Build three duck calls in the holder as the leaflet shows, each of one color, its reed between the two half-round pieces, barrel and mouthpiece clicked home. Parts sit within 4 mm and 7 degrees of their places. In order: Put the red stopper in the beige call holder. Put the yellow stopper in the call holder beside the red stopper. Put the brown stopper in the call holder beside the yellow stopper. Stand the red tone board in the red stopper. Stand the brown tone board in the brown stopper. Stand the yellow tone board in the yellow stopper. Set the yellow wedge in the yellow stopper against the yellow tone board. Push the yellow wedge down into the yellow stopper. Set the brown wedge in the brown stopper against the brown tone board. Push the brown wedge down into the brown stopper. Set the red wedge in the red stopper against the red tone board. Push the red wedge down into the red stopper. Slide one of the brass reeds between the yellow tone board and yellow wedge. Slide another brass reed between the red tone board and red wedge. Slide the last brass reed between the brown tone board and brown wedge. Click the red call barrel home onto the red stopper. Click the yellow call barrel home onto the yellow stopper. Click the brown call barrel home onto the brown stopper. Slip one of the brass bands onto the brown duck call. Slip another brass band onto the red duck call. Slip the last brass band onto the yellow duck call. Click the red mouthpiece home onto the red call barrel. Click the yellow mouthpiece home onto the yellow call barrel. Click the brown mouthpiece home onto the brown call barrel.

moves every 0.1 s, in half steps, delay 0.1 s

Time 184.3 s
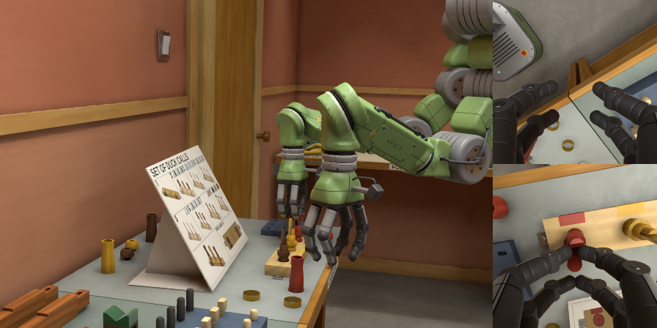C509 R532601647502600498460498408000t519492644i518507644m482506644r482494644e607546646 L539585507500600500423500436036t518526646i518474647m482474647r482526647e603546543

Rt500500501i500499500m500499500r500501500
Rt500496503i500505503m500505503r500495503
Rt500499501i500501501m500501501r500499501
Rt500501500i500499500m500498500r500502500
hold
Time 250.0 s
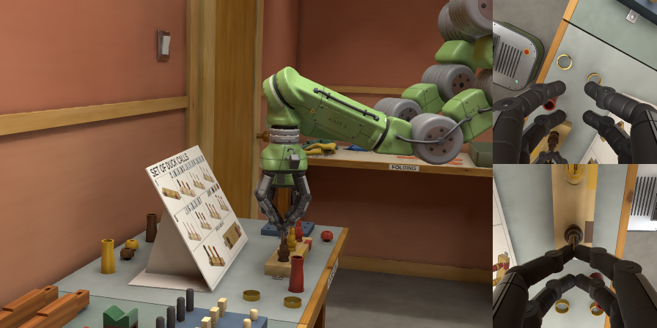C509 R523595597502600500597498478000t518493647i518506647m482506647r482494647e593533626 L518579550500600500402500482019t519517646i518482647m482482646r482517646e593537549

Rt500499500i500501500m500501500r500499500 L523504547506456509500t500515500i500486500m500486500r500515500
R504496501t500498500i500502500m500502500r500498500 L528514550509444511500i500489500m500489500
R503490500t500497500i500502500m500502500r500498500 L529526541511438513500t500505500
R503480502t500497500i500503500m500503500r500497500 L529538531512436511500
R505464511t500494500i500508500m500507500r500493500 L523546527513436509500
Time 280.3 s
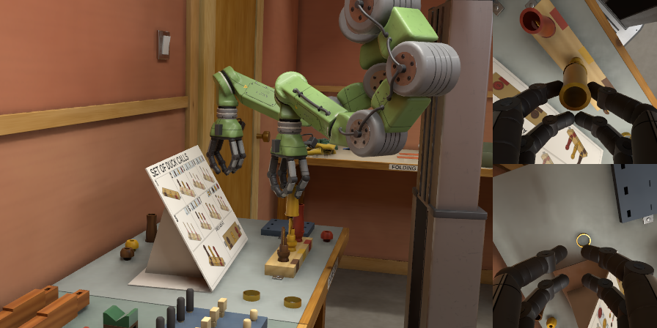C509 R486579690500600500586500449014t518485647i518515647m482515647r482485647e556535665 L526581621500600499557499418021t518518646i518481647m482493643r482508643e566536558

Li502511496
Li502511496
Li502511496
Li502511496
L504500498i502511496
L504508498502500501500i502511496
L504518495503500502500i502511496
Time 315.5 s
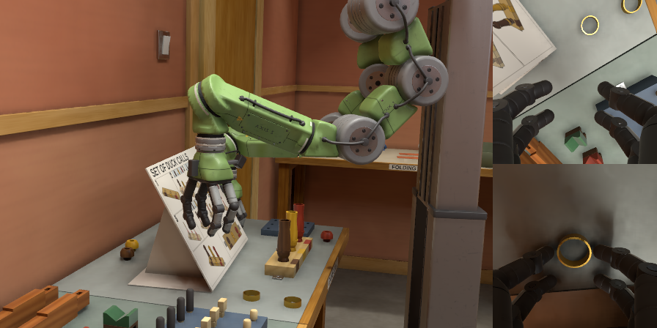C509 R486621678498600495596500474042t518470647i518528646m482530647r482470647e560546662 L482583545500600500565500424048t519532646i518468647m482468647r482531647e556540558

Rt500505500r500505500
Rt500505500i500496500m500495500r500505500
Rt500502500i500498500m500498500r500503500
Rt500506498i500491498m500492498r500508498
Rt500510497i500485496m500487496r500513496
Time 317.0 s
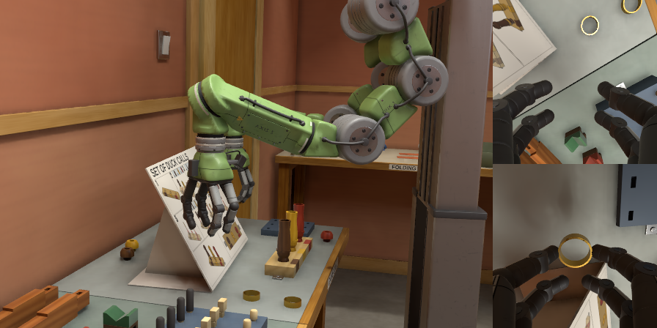C509 R492596679503600502595498468032t518477647i518525647m482516645r482484645e565539660 L482583545500600500565500424048t519532646i518468647m482468647r482531647e556539558

R540454418515510486500i500496499
R539476400514510488500m500502501r500498501
R539494390511512491500m500501500r500499500
R537504388506512495500t500504499i500494499m500499500r500501500
R534508389500512500500e511500495
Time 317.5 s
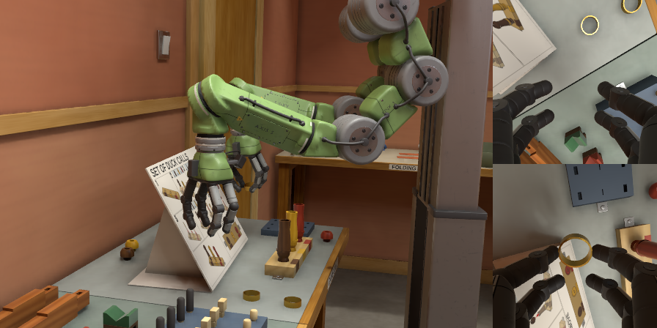C509 R503585658514598514591493458033t518476647i518525647m482520646r482480646e570534657 L482583545500600500565500424048t519532646i518468647m482468647r482531647e556539558

R534508389496512505500i500493498m500498499r500502499e511504498
R534504389491512509500
R536500390486512512500i500495499m500501500r500499500
R536490390484512515500
R537482391482510514500i500495499
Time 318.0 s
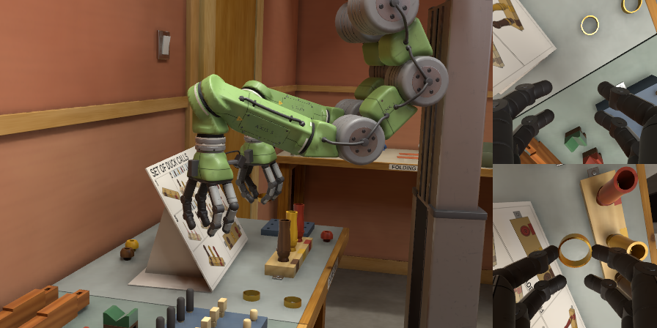C509 R511586629509599510586497449032t518476647i518525647m482518645r482482645e573537657 L482583545500600500565500424048t519532646i518468647m482468647r482531647e556540558

R538476394482508514500i500494498m500499500r500501500
R536476400485508511500m500499500r500501500
R530490418489506509500
R525510439492504504500
R517530463
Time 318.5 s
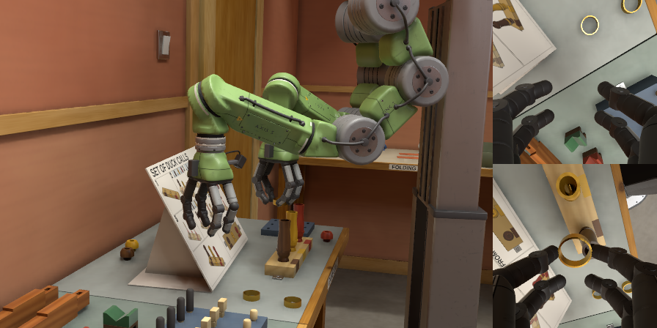C509 R519582603498600498582501443032t518476647i518525647m482519646r482482646e573542656 L482583545500600500565500424048t519532646i518468647m482468647r482531647e556540558

R510538483497500500500
R504526495m500501500r500499500
Ri500495499
hold
Ri500494499
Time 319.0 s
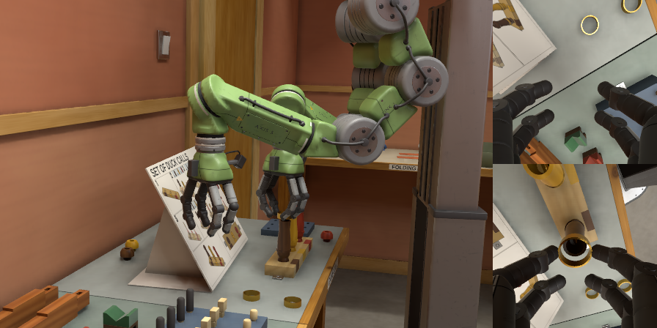C509 R521588597497600496582500442033t518476647i518525647m482519646r482481646e573546655 L482583545500600500565500424048t519532646i518468647m482468647r482531647e556540558

R503500502499500502500t500505498i500493498m500498499r500502499
Ri500492498
R502504501500500500500t500506498i500491498m500497499r500503499
R500514500t500508498i500488497m500495499r500505499
R500526500t500510498i500485496m500492498r500508498
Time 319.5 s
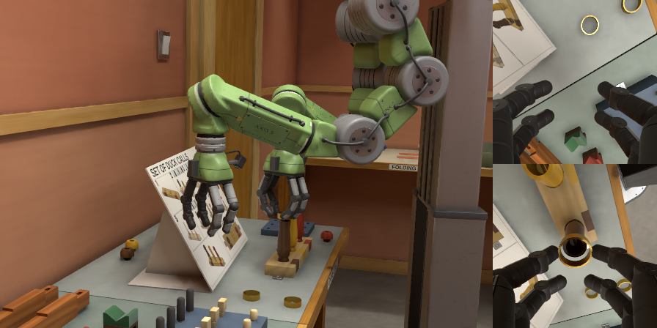C509 R521589598497600495582500442032t518477647i518525647m482518645r482483645e573546656 L482583545500600500565500424048t519532646i518468647m482468647r482531647e556540558

R503536500t500510497m500494498r500506498
R503544500500500500500t500508498i500489497m500499500r500501500
R502550501t500506498i500491497m500504501r500496501
R502550501t500505499i500493498m500506502r500494502
R503544502t500504499i500494499m500506502r500494502
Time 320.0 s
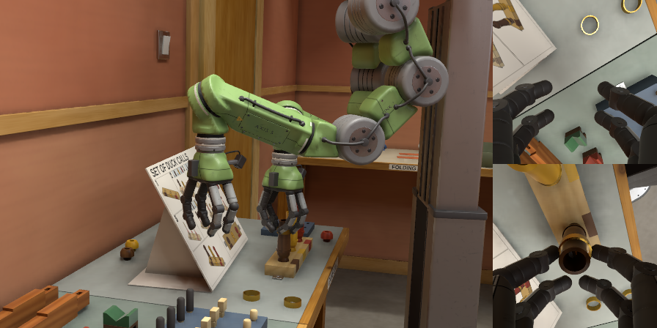C509 R521599597497600496582500442031t518477647i518524647m482513644r482488644e574549656 L482583545500600500565500424048t519532646i518468647m482468647r482531647e556540558

R503534502t500503499i500495499m500505501r500495501
R502528501i500496499m500504501r500496501
R503520500t500503499
Rt500504499i500494499m500501500r500499500
Rt500506499i500490498m500496499r500504499
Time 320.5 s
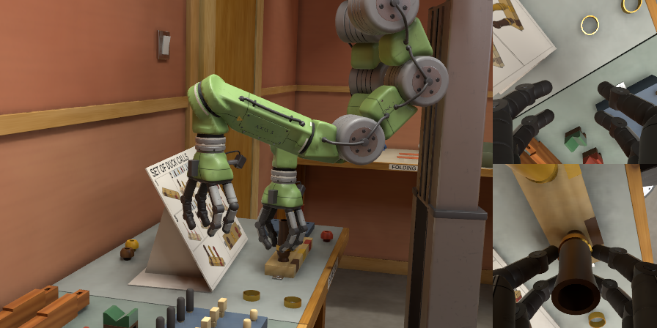C509 R521608597497600496582500442033t518476647i518525647m482520646r482481646e574551657 L482583545500600500565500424048t519532646i518468647m482468647r482531647e556540558

Rt500509498i500488497m500493498r500507498
Rt500509497i500487496m500493498r500507498
Rt500504499i500494499m500499500r500501500 L500502490497504498500
Rt500499500i500501500m500505501r500495501 L494510474495514494500
R502500501t500499500m500506501r500494501 L495514452495526496500
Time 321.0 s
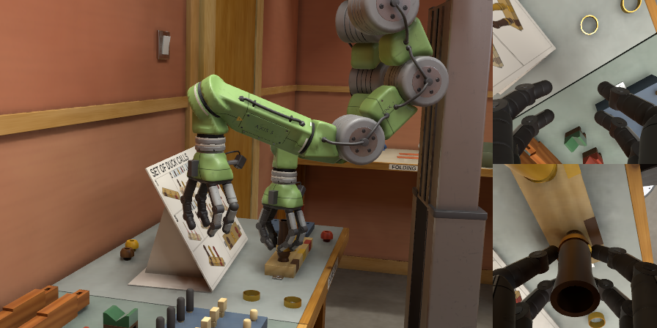C509 R521608597497600496582500442032t518477647i518524647m482514644r482487644e574551657 L482583544500600499564499423048t519532646i518468647m482468647r482531647e555539558

Rt500498500i500502500m500506501r500494501 L501510431495538504500
R502490501t500498500i500502500m500505501r500495501 L511506431499536509500
R502472501t500497500i500503500m500504501r500496501 L522500449500522510500
R503450500t500494500i500506500m500509501r500491501 L523496472501510508500
R503430502i500504500m500508501r500491501 L514496491
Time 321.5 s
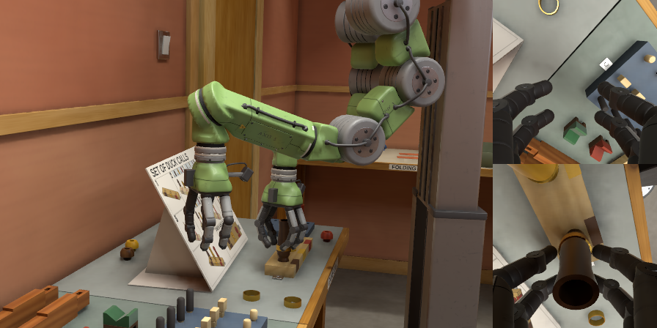C509 R521606597497600496582500442038t518473647i518527647m482522646r482479646e574550657 L482586529497600498543499410048t519532646i518468647m482468647r482531647e556540556

R500418503t500497500m500507501 L504498498
R499418504m500504500
R490424517501500498500r500498500
R476432540
R462442562502500497500
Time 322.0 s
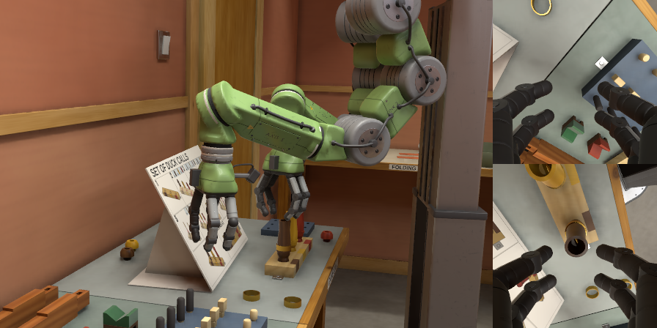C509 R520586599497600495582500442046t518469647i518531647m482530647r482470647e573545655 L484586528495600498541500409048t519532646i518468647m482468647r482531647e557540556

R453454577506500495500e494450501
R448462588508500493500e493442500
R447466593509500494500e490440500
R449470594509500494500e486448499
R450472595509500494500e480458497
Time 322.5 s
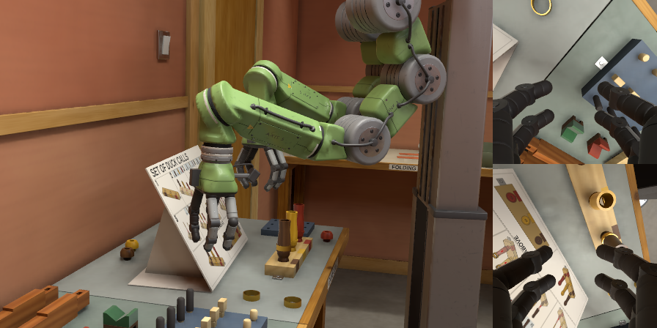C509 R508574619502600499582498442046t518469647i518531647m482531646r482469647e571533656 L484586528495600498541500409048t519532646i518468647m482468647r482531647e557540556

R454472597508500496500e476466500
R455472599507500498500e474474501
R458472598e472480504
R460474599e470486508
R463476602e467494511
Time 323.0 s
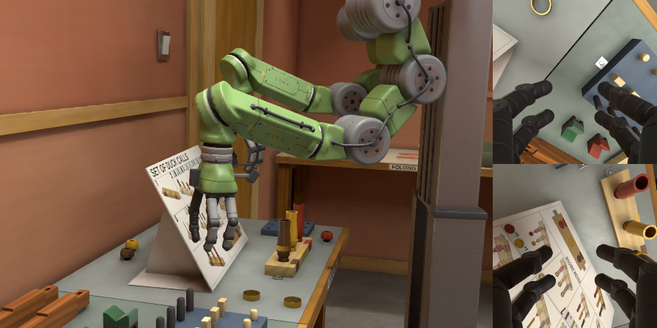C509 R495567644506600504582498442046t518469647i518531647m482531646r482469647e565524656 L484586528495600498541500409048t519532646i518468647m482468647r482531647e557540556

R463478604500500503500
R463484604499500504500
R463490604498500506500
R464500603498500506500
R463510602498500506500
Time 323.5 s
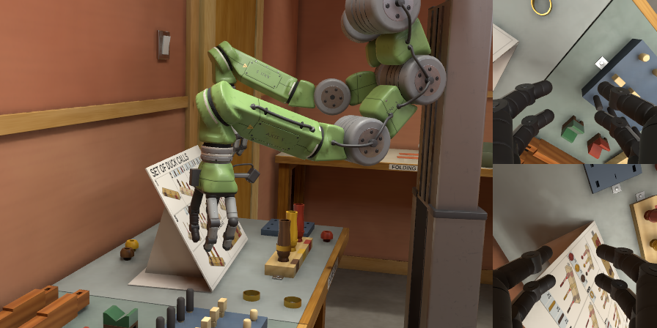C509 R485562670504600502582498442046t518469647i518531647m482531646r482469647e556523660 L484586528495600498541500409048t519532646i518468647m482468647r482531647e557540556

R466528594498500506500
R468548581e466520530
R476556560500500503500
R486552532500500503500
R496536512
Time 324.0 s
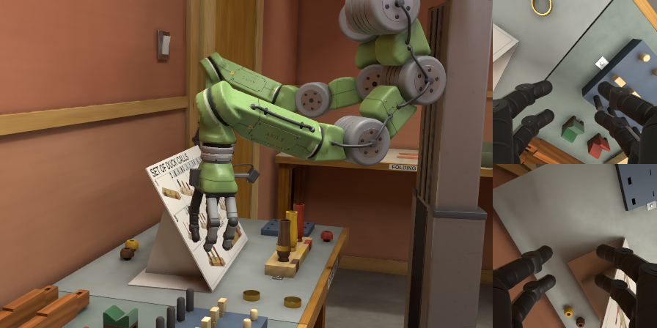C509 R476571693501600500582499442047t518469647i518531647m482531646r482469647e546526668 L484586528495600498541500409048t519532646i518468647m482468647r482531647e557540556

R502518501
hold
hold
hold
hold
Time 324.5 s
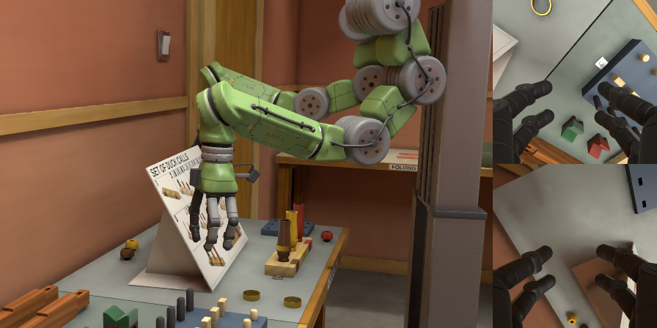C509 R476576694500600500582500442047t518469647i518531647m482531646r482469647e546529668 L484586528495600498541500409048t519532646i518468647m482468647r482531647e557540556

B499500500
B492499496
B479497489
B464495481
B452494475
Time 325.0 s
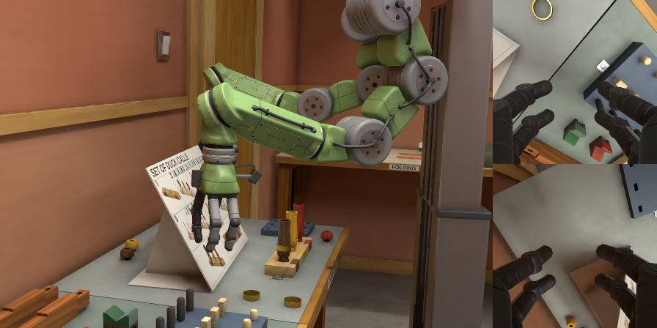C509 R481577697501600500580499441047t518469647i518531647m482531646r482469647e551529669 L486587530496600498540500408048t519532646i518468647m482468647r482531647e560540557

B444493471
B440492468
B440492468
B445493471
R490502497 B454494476
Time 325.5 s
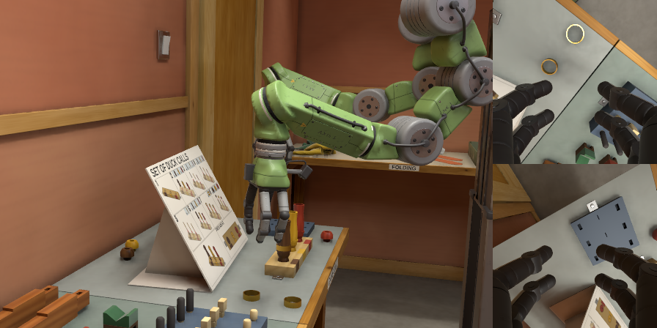C509 R525575709499600500573500432047t518469647i518531647m482531646r482469647e587529673 L511585543495600498529500404048t519532646i518468647m482468647r482531647e584540561

B466496482
B481497489
L493504500
hold
hold
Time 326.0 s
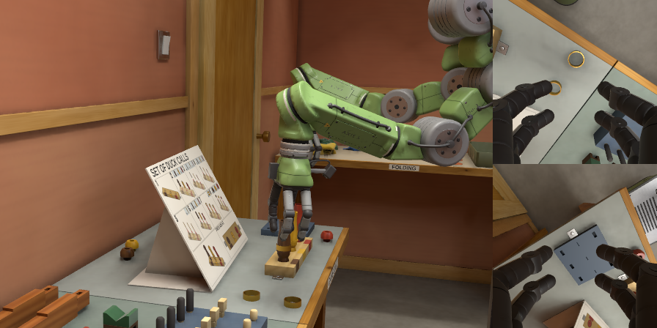C509 R542575712499600500570501429047t518469647i518531647m482531646r482469647e606529674 L521585547495600499525500403048t519532646i518468647m482468647r482531647e597540561

hold
hold
hold
hold
hold
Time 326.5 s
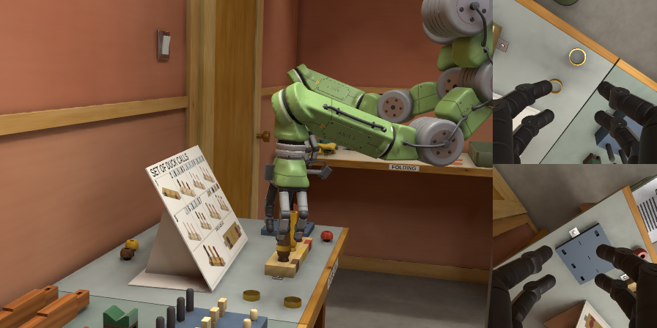C509 R540576712500600500570500429047t518469647i518531647m482531646r482469647e606529674 L520586547495600499525500403048t519532646i518468647m482468647r482531647e597540562

hold
hold
L500508500
L502520497
L505546494500500497500
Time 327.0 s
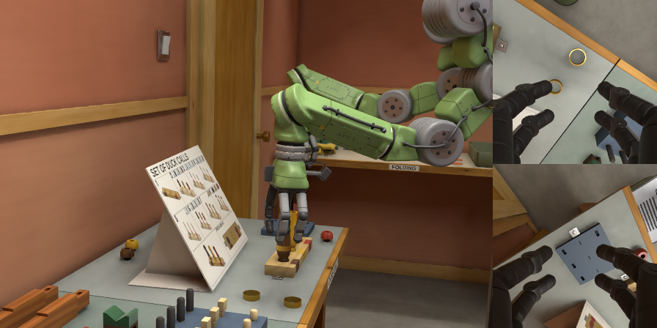C509 R540576712500600500570500429047t518469647i518531647m482531646r482469647e605529674 L519587547495600498525500403048t519532646i518468647m482468647r482531647e597540561

L505568494499500494500
L508584496500500497500
L508586499500500503500
L507572500501500506500
L506550502501500506500
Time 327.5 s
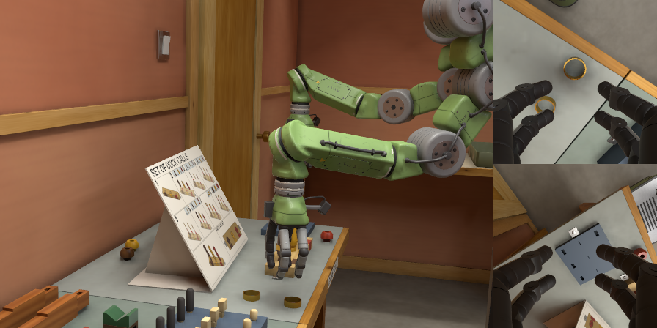C509 R540576712500600500570500429047t518469647i518531647m482531646r482469647e606529674 L521606546497600499525499403048t519532646i518468647m482468647r482531647e598546562

L504524501
hold
hold
hold
hold
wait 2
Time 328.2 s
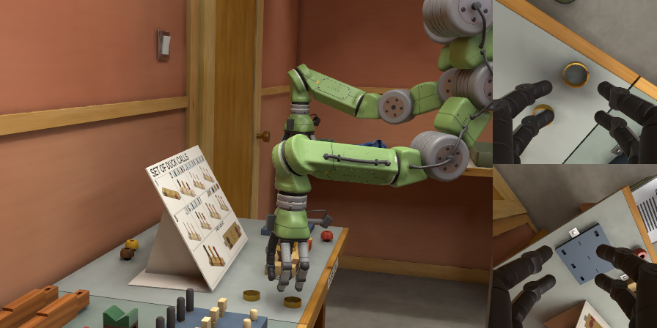C509 R540576712500600500570500429047t518469647i518531647m482531646r482469647e606529674 L521611546495600499525500403048t519532646i518468647m482468647r482531647e600548562

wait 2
L501522498t500498500i500504499m500503499r500497499
L500546497t500492498i500513497m500512497r500488497
L501552498t500498499i500504499m500504499r500496499
L500540500t500501501i500498501m500498501r500502501
L503522500
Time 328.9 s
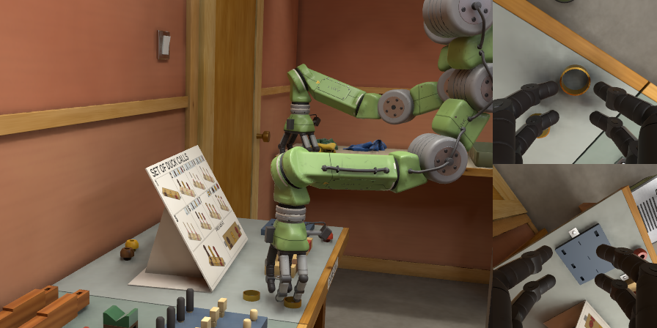C509 R540576712500600500570500429047t518469647i518531647m482531646r482469647e606529674 L521618546495600499525500403035t519527645i518476645m482476645r482524645e599549562

hold
hold
hold
Lt500497500i500503500m500503500r500497500
L500500500t500494500i500505500m500505500r500495500
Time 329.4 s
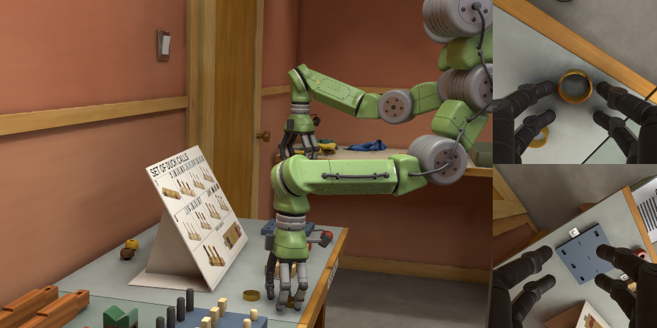C509 R540576712500600500570500429047t518469647i518531647m482531646r482469647e606529674 L521621546495600499525500403044t519530647i518470647m482470647r482530647e599550562

Li500505500
Lt500495500i500505500m500505500r500495500
Lt500498499i500503499m500503499r500497499
Lt500493498i500509498m500508498r500492498
Lt500489497i500516496m500514496r500487496
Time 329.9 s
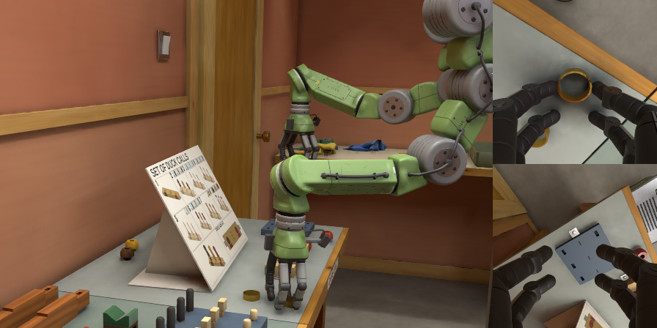C509 R540576712500600500570500429047t518469647i518531647m482531646r482469647e606529674 L521621546495600499525500403034t519524647i518474647m482476646r482524646e599550562

Lt500488496i500517494m500514495r500486495
L503496500t500487496i500519494m500512496r500488496
L502476504t500489497i500517495m500504499r500495499
L499452512t500491498i500513497m500498502r500502502
L492432534500504500500t500493498i500510498m500494503r500506503
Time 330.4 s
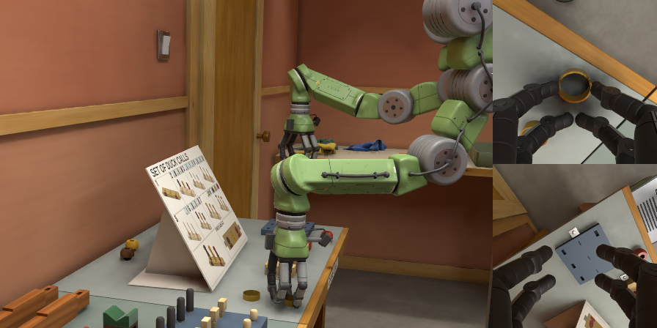C509 R540576712500600500570500429047t518469647i518531647m482531646r482469647e606529674 L521620546495600499525500403030t519523646i518476646m482492641r482508641e599549562

L490424557498508499500t500494498i500508498m500492503r500508503
L486422577498508499500t500495498i500507498m500493502r500507502
L485428588497508498500t500496499i500506499m500494502r500506502
L483434594498510496500t500497499i500505499m500495501r500505501
L485440598500512497500m500497501r500503501
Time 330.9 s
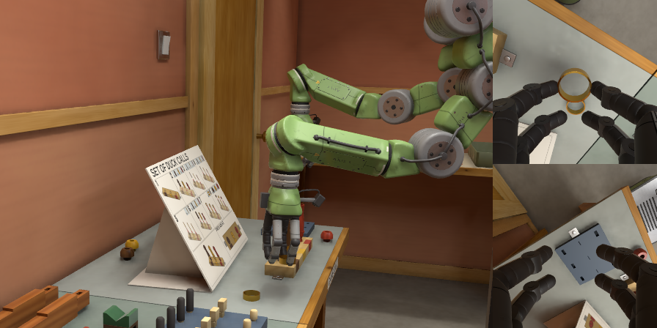C509 R540576712500600500570500429047t518469647i518531647m482531646r482469647e605529674 L518601562495600497520498402032t519523647i518475647m482483645r482517645e597546563

L487444599500512497500t500496499m500499500r500501500
L490448602500510497500t500493499i500509498m500504499r500496499
L495454605501512498500t500492498i500512497m500506498r500494498
L501462607501512498500
L510470609503512500500t500494498i500509498m500501500r500499500e474478533
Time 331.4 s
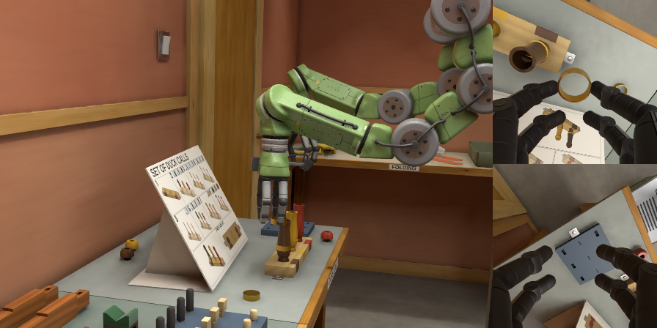C509 R540576712500600500570500429047t518469647i518531647m482531646r482469647e606529674 L514587588497600496509496401031t519523647i518475647m482483645r482516645e588541569

L516478611504512501500t500495498i500507498m500497501r500503501
L524488609504512501500t500496498i500506498m500496501r500504501
L533498608504510501500t500497499i500505499m500496501r500505501
L539506606503510502500m500496501
L544512602505510504500t500494499i500508498m500501500r500499500
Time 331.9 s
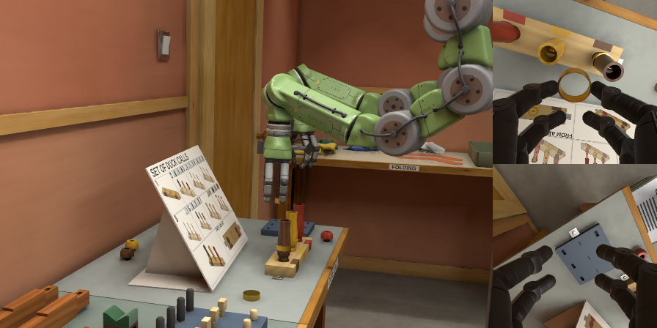C509 R540576712500600500570500429047t518469647i518531647m482531646r482469647e606529674 L519583618496600497499497400032t519523647i518475647m482482645r482518645e584538578

L547516599506510502500t500491498i500513496m500506498r500493498
L547518591504508501500i500514496m500508498r500492498
L540520571503506500500t500492498i500512497m500504499r500496499
L527518547t500494498i500509497m500499500r500502500
L513512522t500495498i500507498m500495501r500505501
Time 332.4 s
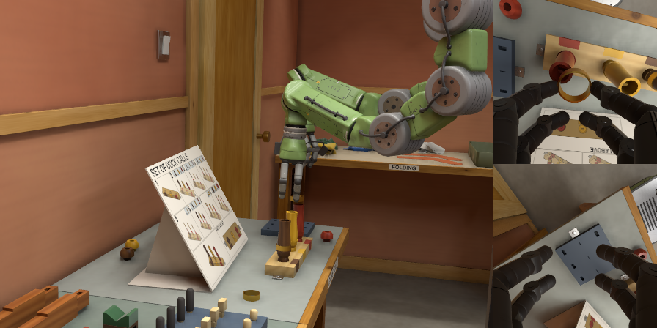C509 R540576712500600500570500429047t518469647i518531647m482531646r482469647e606529674 L530587643495600499491499400031t519523647i518476647m482487644r482513644e584539587

R502498497 Lt500496499i500506499m500494502r500506502
Lt500497499i500505499
hold
hold
hold
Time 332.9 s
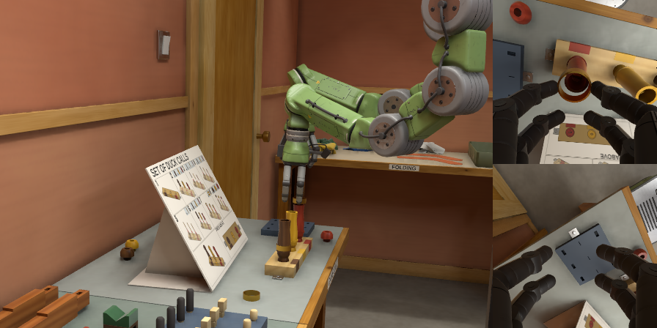C509 R540576712500600500570500429047t518469647i518531647m482531646r482469647e606529674 L531589646495600500491500400032t519523647i518475647m482481646r482519646e584540588

Lt500496499i500506499
hold
hold
L499504494
L498508493498500499500
L499514494i500505499m500499500r500501500
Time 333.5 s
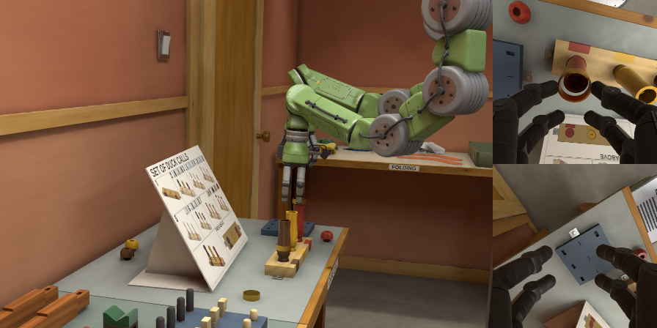C509 R540576712500600500570500429047t518469647i518531647m482531646r482469647e606529674 L531589645495600500491500400032t519523647i518475647m482481646r482519646e584540588

L501520498t500497499
L501534498
L501544498t500496499i500506498
L501546496t500495499i500508498m500502499r500498499
L501544496t500493498i500510497m500504498r500496498
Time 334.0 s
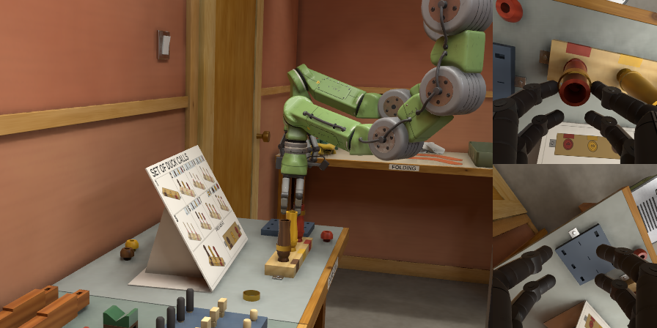C509 R540576712500600500570500429047t518469647i518531647m482531646r482469647e606529674 L531598645496600499491499400032t519523647i518475647m482480646r482520646e584542588

L501538496
L501532498
L501528498
L502524497m500501500r500499500
L502512497
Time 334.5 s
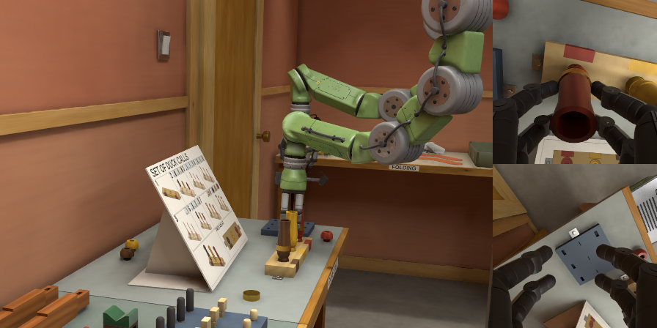C509 R540576712500600500570500429047t518469647i518531647m482531646r482469647e606529674 L531607645496600499491499400031t519523647i518476647m482484644r482516644e584544587

hold
hold
hold
Lt500497499i500505499
L501502498t500501500i500501500
Li500499500m500499500r500501500
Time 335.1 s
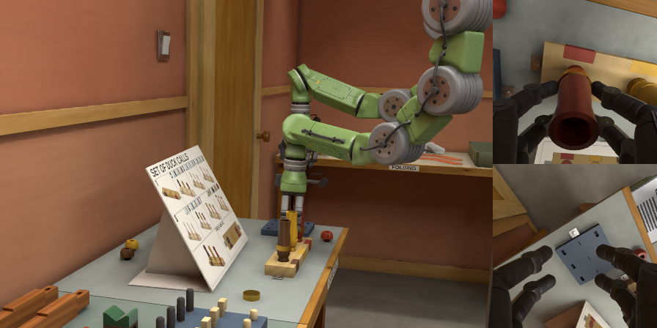C509 R540576712500600500570500429047t518469647i518531647m482531646r482469647e606529674 L531608645496600499491499400032t519523647i518476647m482485644r482515644e584545587

Lt500501500i500498500m500498500r500502500
Lt500502500i500498500m500497500r500503500
Lt500503500i500497500m500496500r500504500
Lt500507500i500493500m500488502r500512502
Li500495500m500488502r500512502
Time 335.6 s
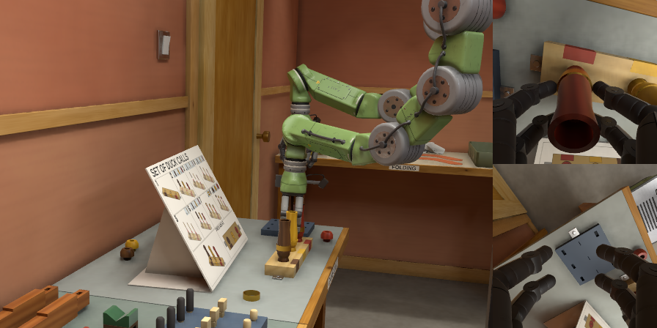C509 R540576712500600500570500429047t518469647i518531647m482531646r482469647e606529674 L531609645496600499491499400038t519527647i518472647m482481644r482519644e584545587

Lm500490502r500511502
Lm500494501
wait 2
Lr500501500
Lm500499500
L501488498
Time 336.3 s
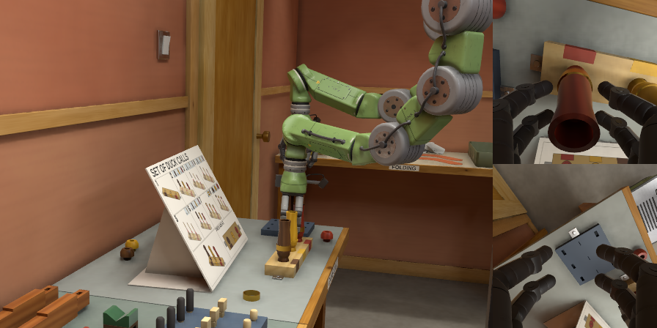C509 R540576712500600500570500429047t518469647i518531647m482531646r482469647e606529674 L531608645496600499491499400048t519532647i518468647m482469647r482531646e584545587

L501470498
L502448497
L502428497
L501422498
L501430496
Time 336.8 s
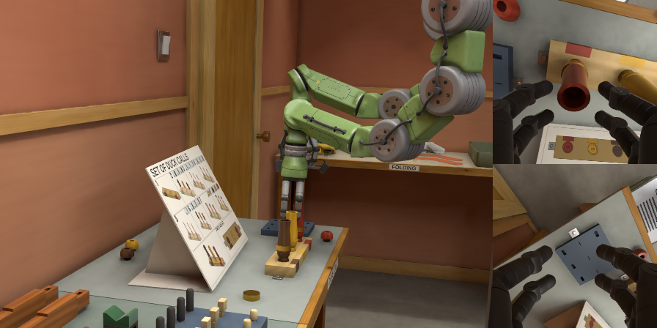C509 R540576712500600500570500429047t518469647i518531647m482531646r482469647e606529674 L531596645495600500491499400048t519532647i518468647m482468647r482532646e584543587

L493446485
L482464464500498500500
L465478440500494500500
L453488419498492499500
L450494406498490499500
